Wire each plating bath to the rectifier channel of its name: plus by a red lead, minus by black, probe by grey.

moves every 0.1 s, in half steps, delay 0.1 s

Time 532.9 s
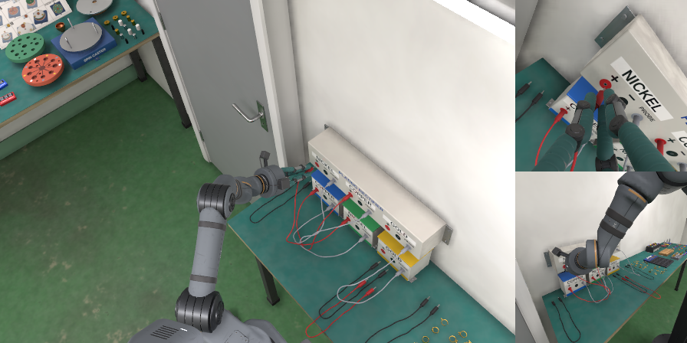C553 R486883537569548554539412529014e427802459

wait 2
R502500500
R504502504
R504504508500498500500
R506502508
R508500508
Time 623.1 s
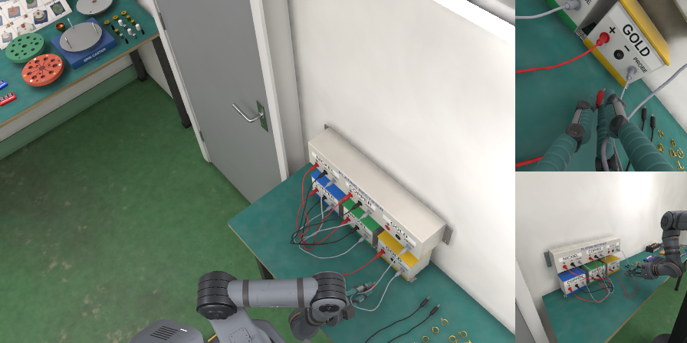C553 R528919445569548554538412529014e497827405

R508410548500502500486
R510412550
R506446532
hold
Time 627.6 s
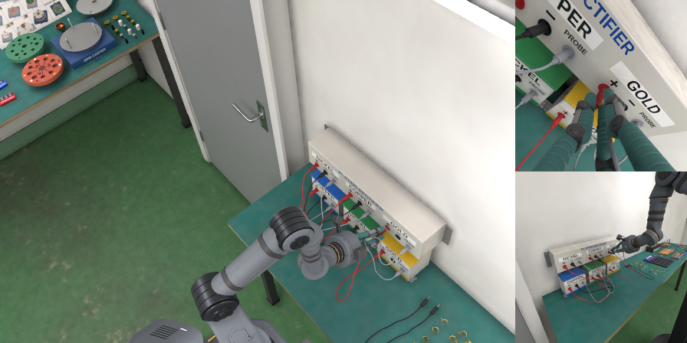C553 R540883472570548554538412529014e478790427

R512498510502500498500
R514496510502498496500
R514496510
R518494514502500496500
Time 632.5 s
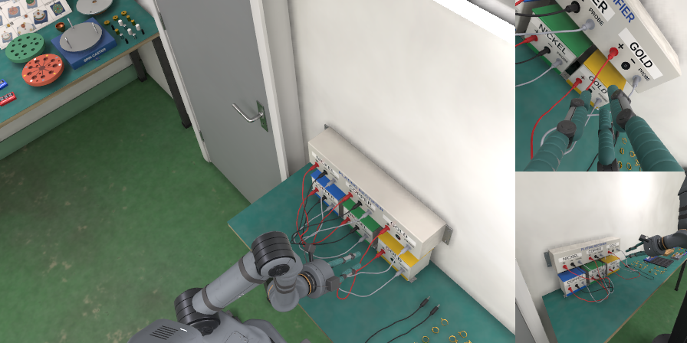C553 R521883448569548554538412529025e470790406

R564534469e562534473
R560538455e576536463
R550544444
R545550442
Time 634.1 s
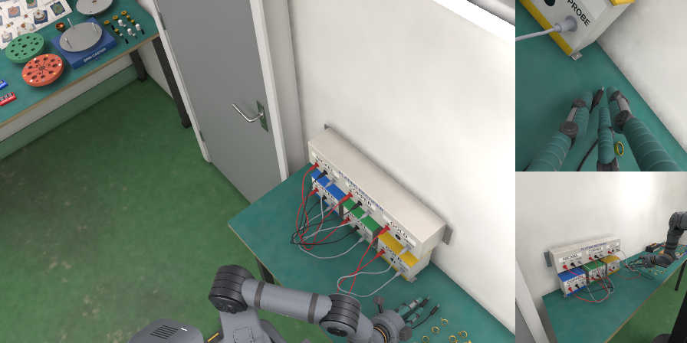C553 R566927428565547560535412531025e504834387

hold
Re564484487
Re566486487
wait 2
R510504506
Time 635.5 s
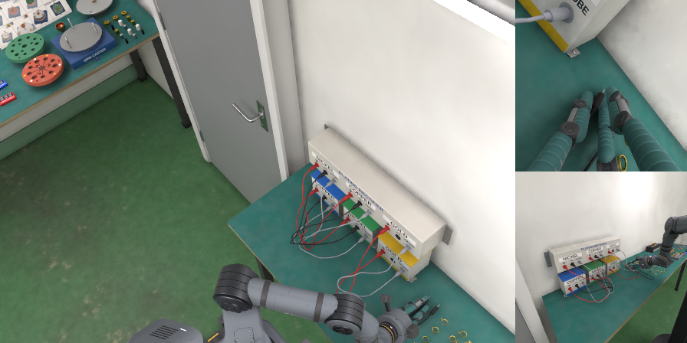C553 R571931431564547561535412532019e508840390

hold
R504504502
hold
R502504502
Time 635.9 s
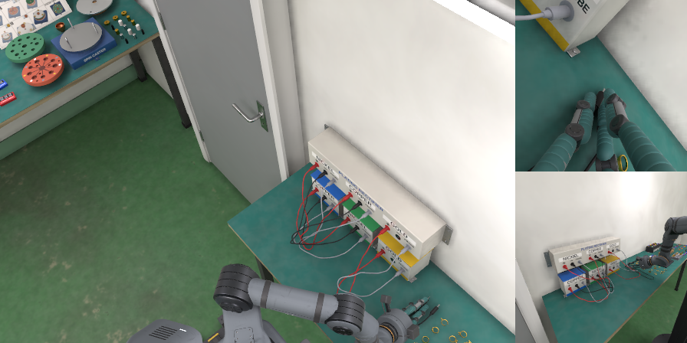C553 R572931431564547561535412532015e508840390

hold
hold
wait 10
R494486500
R484468498500502502500
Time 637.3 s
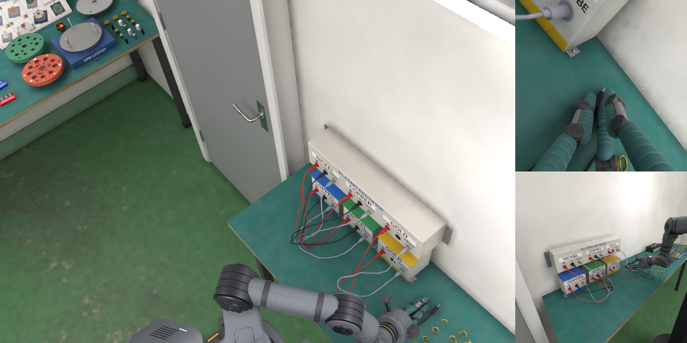C553 R571931431564548560535412532015e507838390

R466452502500506500500
R448448510500510500500
R436452523500512500500
R434460537500510500500
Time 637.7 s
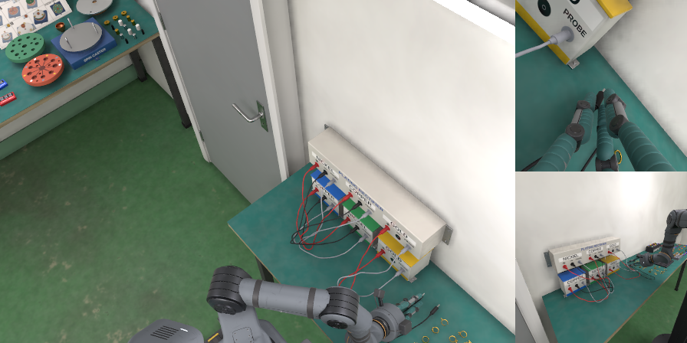C553 R563921433567548556537412531015e500826394

R440470553500506498500
R449480564
R449496570
R449512568
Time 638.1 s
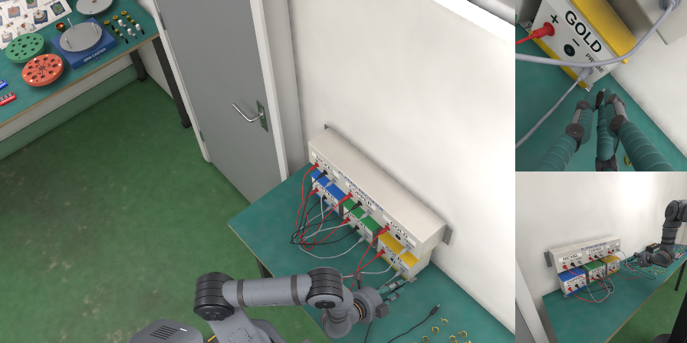C553 R550915445569548554538412529015e493821406

R457520560
R468522552
R488518538
R502512526
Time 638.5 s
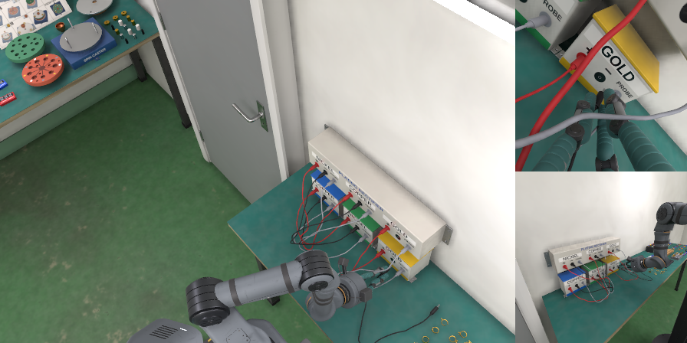C553 R541919457569548554538412529015e488825417

R504506514
Re526500514
Re526498510
Re518498506
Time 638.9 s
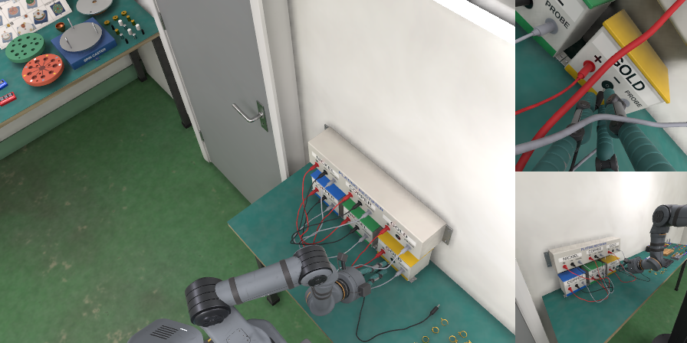C553 R542920459570548554538412529015e490826419

R500500500
hold
Re512498506
Re512500502
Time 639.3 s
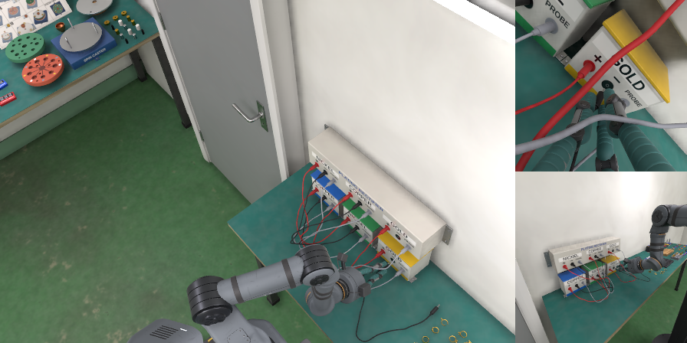C553 R542920459569548554538412529015e490826419

R502500502
R504500502
R504500502
R506498502
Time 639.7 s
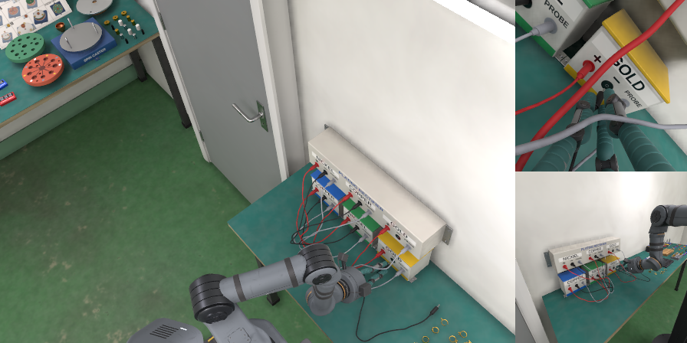C553 R543920460569548554538412529015e491826419

R508498504
R508500506
R508500506
R508500506
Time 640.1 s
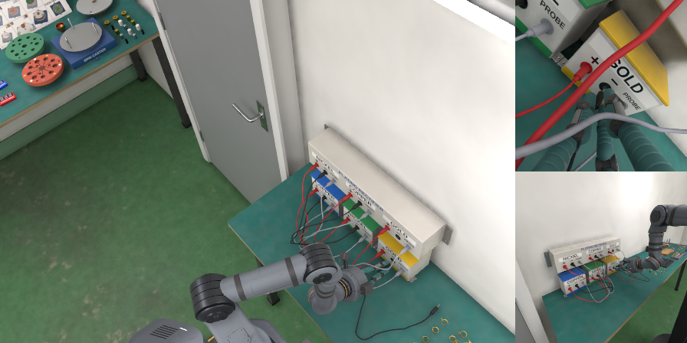C553 R544920461569548554538412529015e492826420

R510500508502500500500
R510498508
R510498508
R512498510500500498500
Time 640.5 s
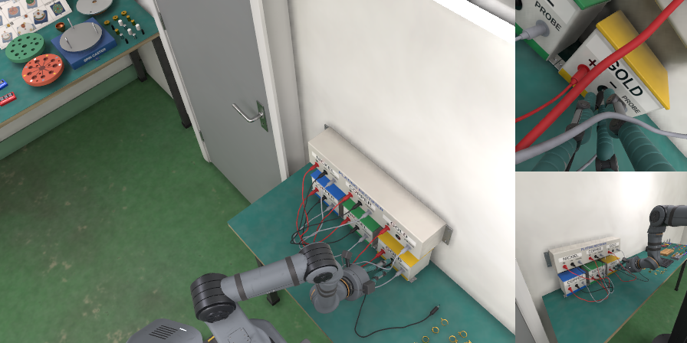C553 R546920462569548554538412529015e492826421

R514496510502500496500
R516496512
R520494514502498494500
R520494514
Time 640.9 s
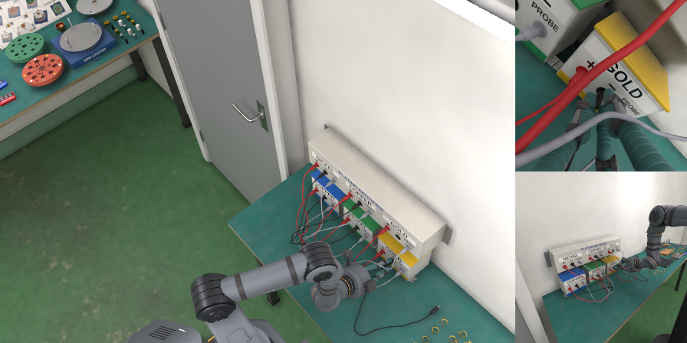C553 R547920463570547554538412528015e492826422

R520492514504498494500
R524492518
R528490522504500492500
R504504502500500500500
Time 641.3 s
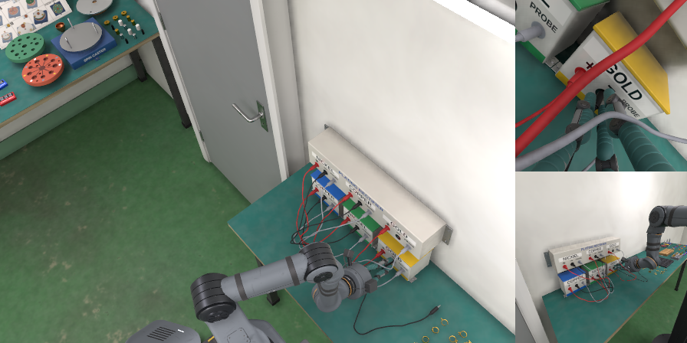C553 R547920463569547554538412528015e493827422

hold
hold
hold
hold
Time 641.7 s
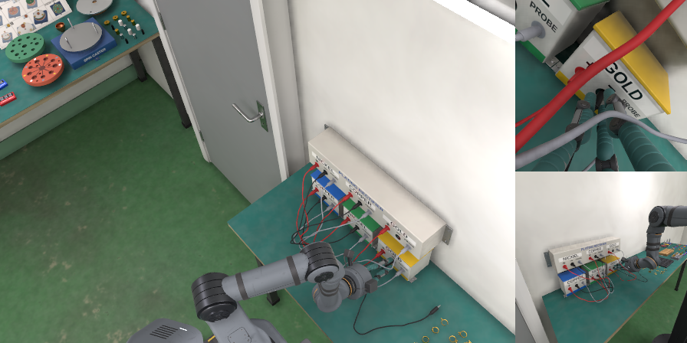C553 R547921463569547555538412528015e493827421

hold
R500502500
R498502498
hold
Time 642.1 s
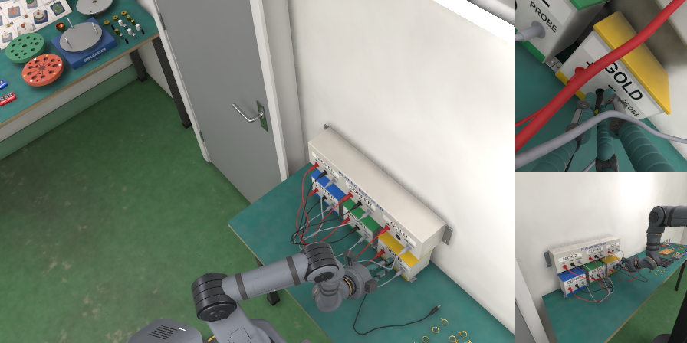C553 R547921463569547555537412528015e493827421

hold
hold
hold
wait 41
R498502498498500502510
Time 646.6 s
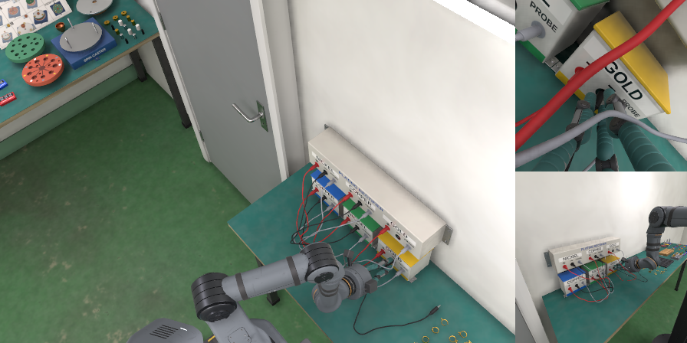C553 R547921463569547555537412528015e493827421

hold
hold
hold
hold
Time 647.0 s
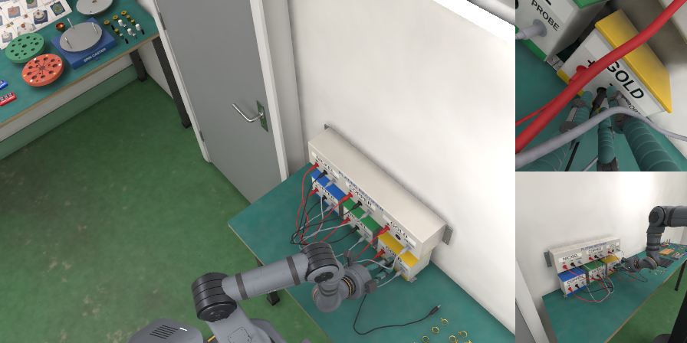C553 R547921463569548554538412529025e493827421

R496490496
R492480488
R494474470
R502474452
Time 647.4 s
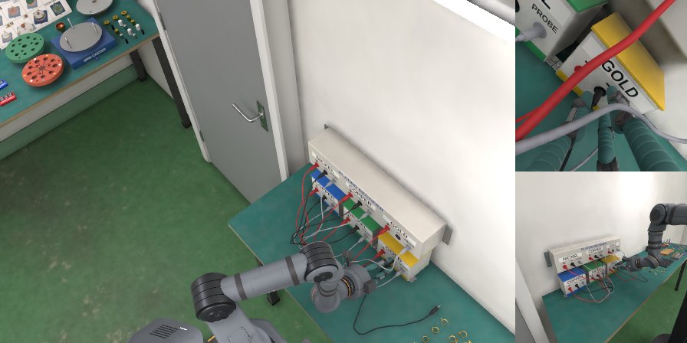C553 R546917459569548554538412529025e492823418

R513482436
R523492428500500500500
R527498430500504500500
R527500440500508500500
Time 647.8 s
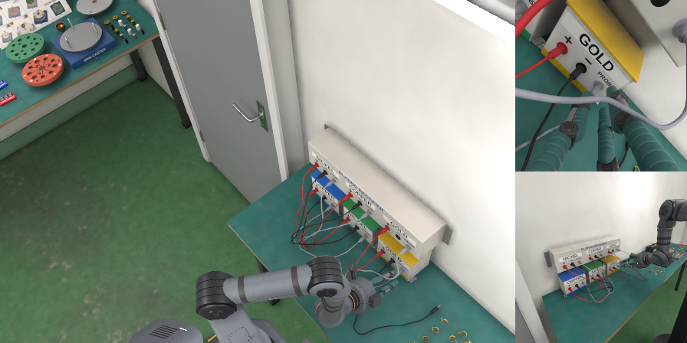C553 R549915446570548554538412529025e496820408

R524498456500510500500
R518498470500510500500
R512498484
hold
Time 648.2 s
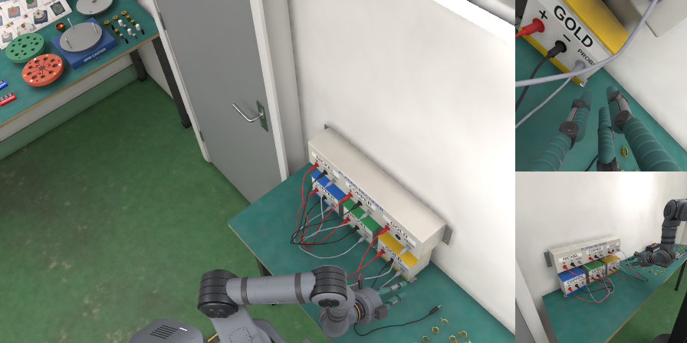C553 R554914437573548549540412526025e498820401

hold
hold
hold
hold
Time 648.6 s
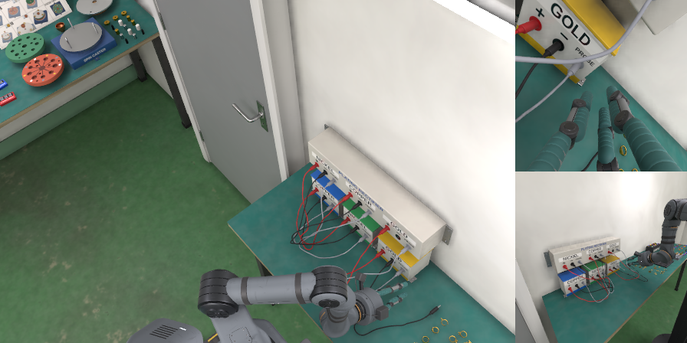C553 R554914437573548549540412526025e498820401

R510502488500502500500
R522502476500506500500
R534506464500512500500
R540512456500518500500
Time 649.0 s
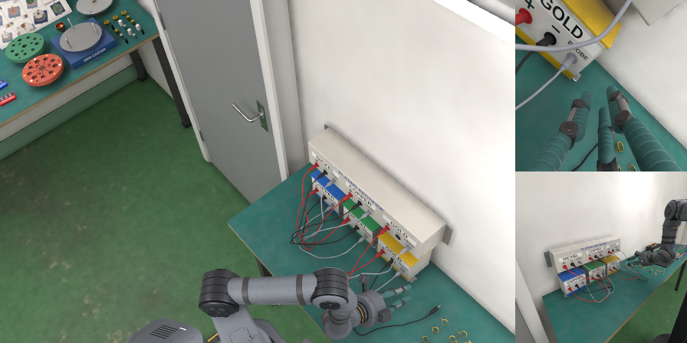C553 R558915433575548545541412524025e499821399

R542518454500520500500
R544524458500520500500
R540532472
R534538484498504500500
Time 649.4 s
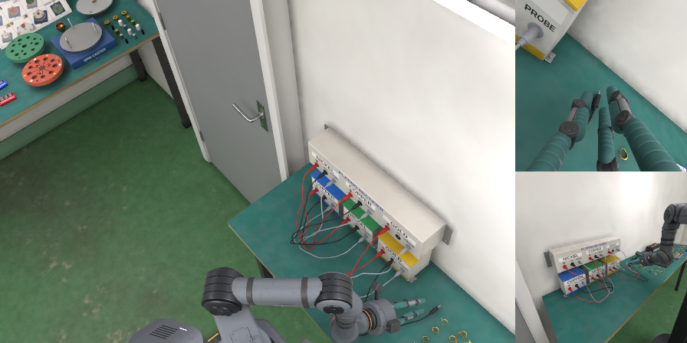C553 R568920424580547536544412519025e502826398

R524534496
R514524502
R506512502
hold
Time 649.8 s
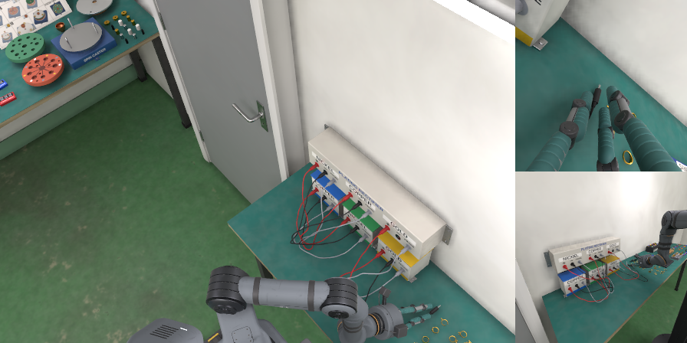C553 R572926424580548535544412519025e504832398

R500500500
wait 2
R506502502500494500500
R512504502500488500500
R516506500500484500500
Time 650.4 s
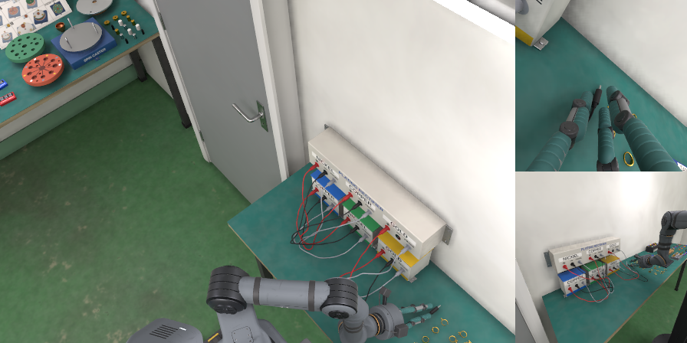C553 R573926424579548538543412521025e506833396

R516506500502482502500
R516506502502482502500
R516508502500484500500
R510514500500488500500
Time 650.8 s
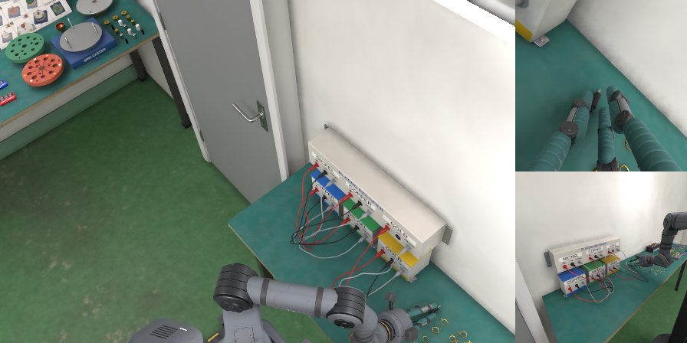C553 R576928424574548548541412525025e510835391

R504522500500494500496
R502518500
R500510502500500500475
R500506504
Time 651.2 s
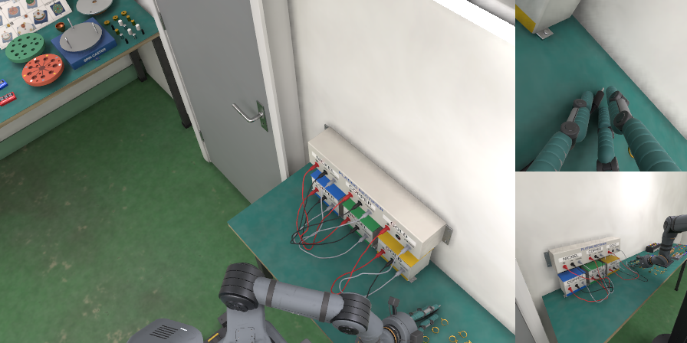C553 R578931424572548551539412527021e511838390

R502502504
R502502504
R502502504
hold
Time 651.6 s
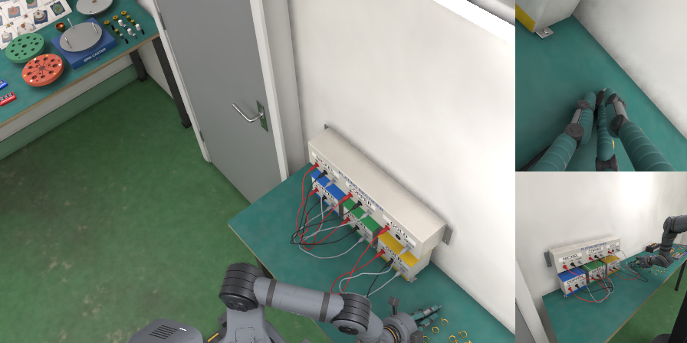C553 R578931424572548551539412527015e511839390

hold
hold
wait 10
R496486500
R490466502
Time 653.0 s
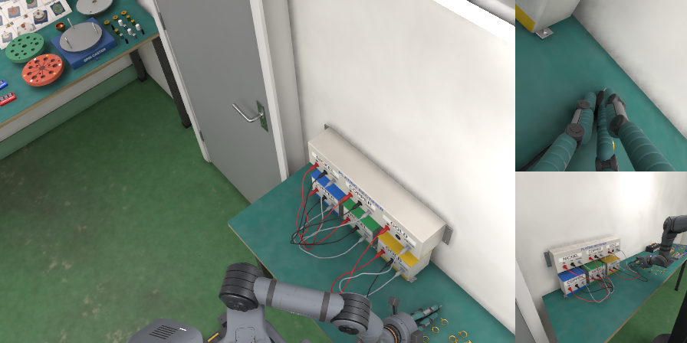C553 R577930425572548551539412527015e511837390

R480442506
R472428510
R466420520
R460414528
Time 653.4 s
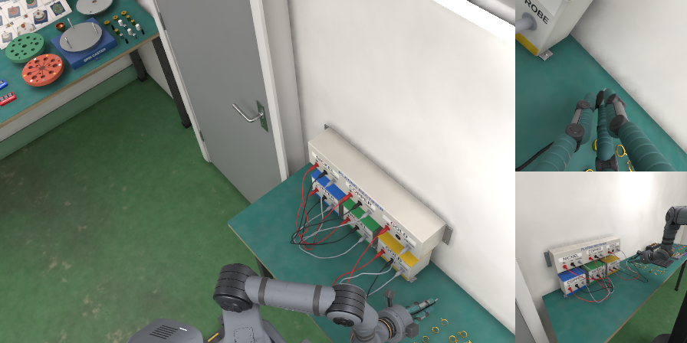C553 R573918426572548550540412527015e508827391

R458412532
R458412532
R456412534
R456414536
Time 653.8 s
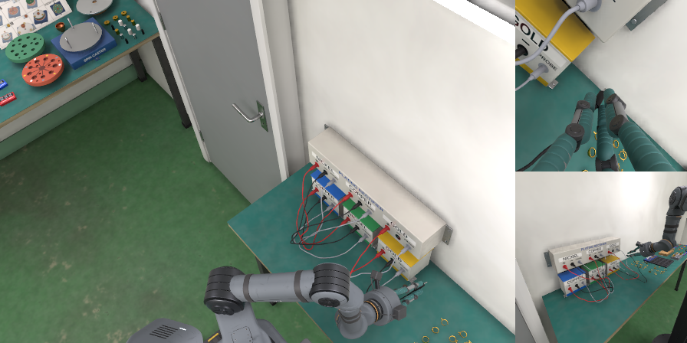C553 R562896434572548550540412527015e496803398

R452418538
R448422540
R448436546500498500500
R448454550500496500500
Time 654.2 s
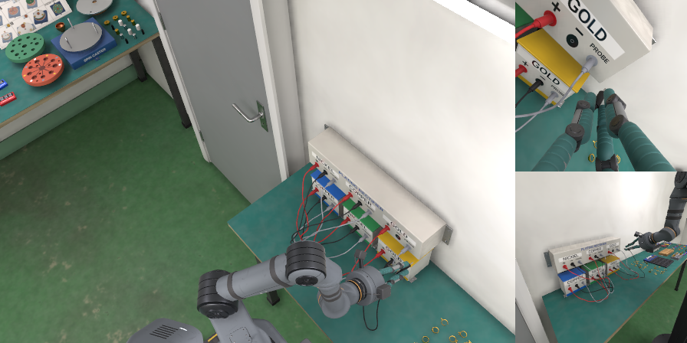C553 R551880443571548551540412528015e483787405

R454482556500492500500
R463506560500490500500
R478524556502490500500
R494530548
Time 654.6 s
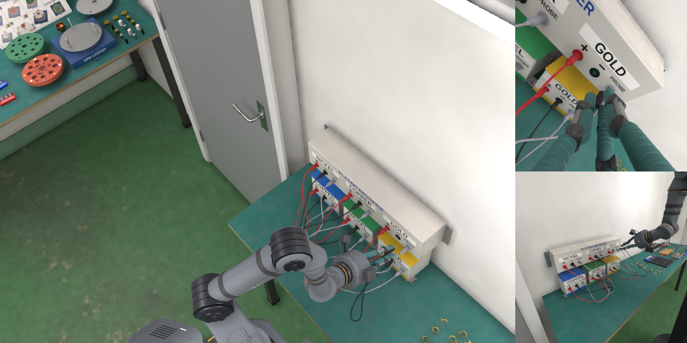C553 R542879455568548555538412530015e478786412

R506524534500498500500
R510514522
R508506510
hold
